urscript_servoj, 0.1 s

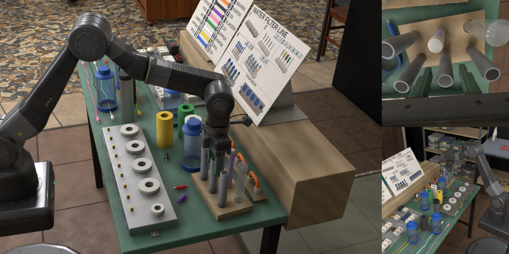R joints 11 48 58 1 74 -16, 656 -183 131, 0 1 -100, 8 -100 -1, 44. Torso joints 395. Base. Camera 330 -1165 957, 21 80 -56, 97 -23 2
servoj([0.1962, 0.8363, 1.0065, 0.0110, 1.2989, -0.2819])
rq_move(152)
set_torso([0.395])
set_base([0.000, 0.000, 0.0000])

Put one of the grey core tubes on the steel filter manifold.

servoj([0.1953, 0.8414, 1.0120, 0.0106, 1.2875, -0.2809])
